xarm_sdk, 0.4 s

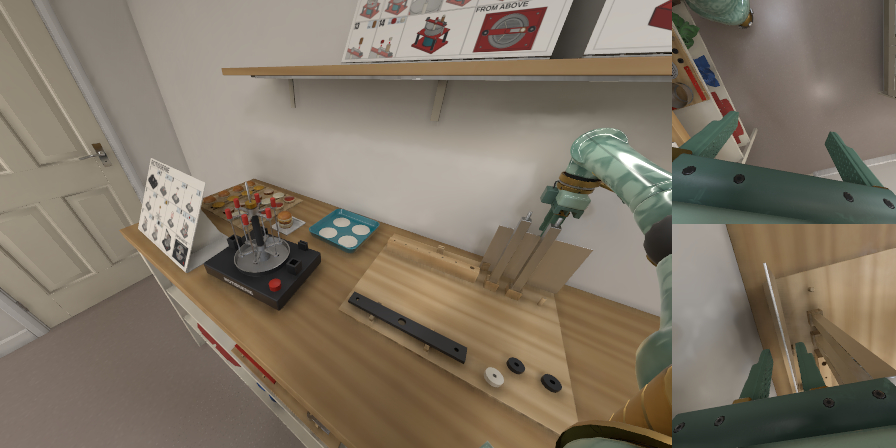R 340 -746 1096, 0 0 -100, -53 85 0, 30. L 449 601 1245, 0 0 -100, -1 100 0, 110. Base. Head -25 34. Camera 132 -37 1438, 76 -35 -55, -42 -91 0
right.set_servo_cartesian([339.8, -746.3, 1095.6, -179.9, 0.2, -148.1])
right.set_gripper_position(231)
left.set_servo_cartesian([449.4, 600.7, 1245.5, 179.8, -0.1, -179.5])
left.set_gripper_position(850)
base.move(0.0, 0.0, 0.0)
head.move(-24.7, 33.5)

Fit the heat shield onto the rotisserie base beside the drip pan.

right.set_servo_cartesian([340.9, -744.4, 1063.1, -180.0, 0.2, -148.0])
left.set_servo_cartesian([449.5, 600.7, 1245.5, 179.8, -0.1, -179.5])
